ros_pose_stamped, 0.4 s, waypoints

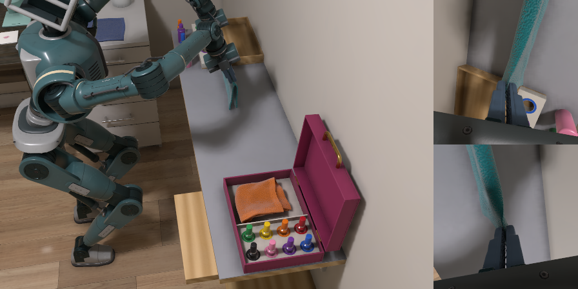R 586 -115 947, 38 0 -93, 93 0 38, 4. L 589 111 946, 37 0 -93, -93 -1 -37, 4. Base. Camera 323 -1381 1910, 12 70 -70, 99 -17 -1
right_pose: {position: {x: 0.5858, y: -0.1147, z: 0.9465}, orientation: {x: 0.693, y: 0.695, z: 0.137, w: 0.134}}
right_gripper: {position: 0.0041}
left_pose: {position: {x: 0.5887, y: 0.1111, z: 0.9461}, orientation: {x: -0.697, y: 0.692, z: -0.134, w: 0.132}}
left_gripper: {position: 0.0042}
base: {forward: 0.0000, left: 0.0000, turn_left: 0.000}

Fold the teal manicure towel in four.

right_pose: {position: {x: 0.5858, y: -0.1148, z: 0.9466}, orientation: {x: 0.693, y: 0.695, z: 0.137, w: 0.135}}
right_gripper: {position: 0.0000}
left_pose: {position: {x: 0.5887, y: 0.1112, z: 0.9462}, orientation: {x: -0.697, y: 0.691, z: -0.134, w: 0.133}}
left_gripper: {position: 0.0000}
base: {forward: 0.0000, left: -0.0001, turn_left: 0.000}
